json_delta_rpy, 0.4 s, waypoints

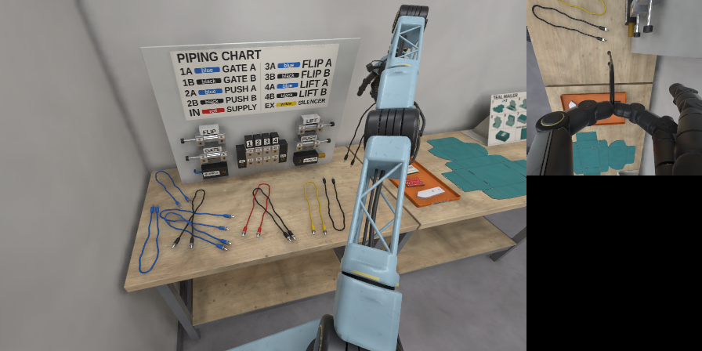R 760 -525 391, 7 -1 -100, 99 -11 7, 0, tips 0 -13 160, 30 94 176, 0 7 163, -30 94 176. Base. Head -16 40. Camera 22 180 749, 74 -21 -64, -28 -96 0

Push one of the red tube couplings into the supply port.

{"arm": {"position": {"x": 10.5, "y": -14.0, "z": -18.1}, "rotation": {"roll": -1.2, "pitch": -3.2, "yaw": -1.3}, "thumb": {"thumb_x": 0.0, "thumb_y": 19.1, "thumb_z": -13.0}, "index": {"index_x": 0.0, "index_y": -0.1, "index_z": 0.1}, "middle": {"middle_x": 0.0, "middle_y": -29.0, "middle_z": -23.0}, "ring": {"ring_x": 0.0, "ring_y": 0.1, "ring_z": -0.1}}, "base": {"forward": -0.2, "left": 0.0, "turn_left": 0.0}}
